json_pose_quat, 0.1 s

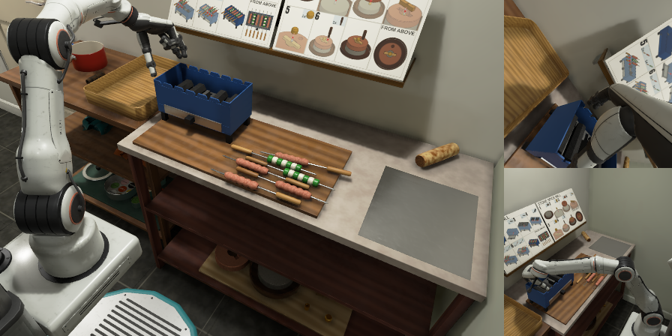R 737 192 1084, 2 -41 -91, 100 0 3, 136, tips 21 -16 175, 34 148 177, 9 149 178, -14 57 94, -30 56 84. Base. Camera -221 -645 1678, 67 33 -66, 47 -88 3
{"arm": {"position": [0.737, 0.192, 1.084], "rotation": [0.157, 0.695, 0.688, -0.138], "gripper": 0.136, "thumb": [0.021, -0.016, 0.175], "index": [0.034, 0.148, 0.177], "middle": [0.009, 0.149, 0.178], "ring": [-0.014, 0.057, 0.094], "little": [-0.030, 0.056, 0.084]}, "base": [0.000, 0.000, 0.000]}

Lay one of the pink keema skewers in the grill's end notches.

{"arm": {"position": [0.737, 0.169, 1.092], "rotation": [0.162, 0.698, 0.686, -0.126], "gripper": 0.128, "thumb": [0.021, -0.008, 0.176], "index": [0.034, 0.136, 0.178], "middle": [0.009, 0.140, 0.178], "little": [-0.030, 0.055, 0.084]}}
